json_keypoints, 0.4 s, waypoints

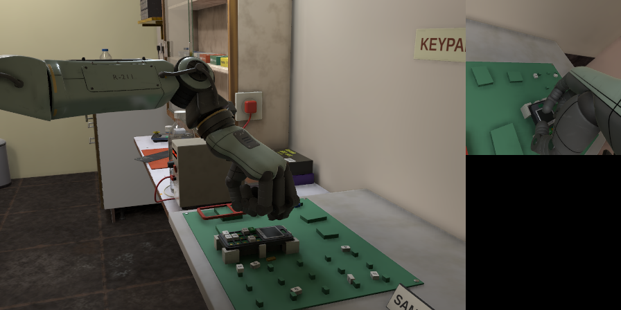R 498 107 41, 4 -2 -100, 78 -63 4, 7, tips 22 38 129, 24 75 131, 8 53 90, -13 48 80. Base. Camera 397 -592 342, 7 96 -26, 100 -8 -1
{"arm": {"points": [493.8, 109.3, 160.6, 487.6, 115.9, 40.2, 508.9, 98.7, 41.2], "thumb": [22.0, 37.6, 128.7], "index": [23.7, 75.3, 131.1], "middle": [8.0, 52.7, 89.7], "ring": [-13.4, 48.3, 79.5]}, "base": [0.0, 0.0, 0.000]}

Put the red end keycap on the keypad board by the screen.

{"arm": {"points": [505.9, 135.5, 159.8, 499.8, 138.2, 39.2, 526.3, 131.5, 40.8], "thumb": [22.1, 38.2, 128.8], "middle": [8.0, 52.4, 89.4], "ring": [-13.4, 48.3, 79.0]}}
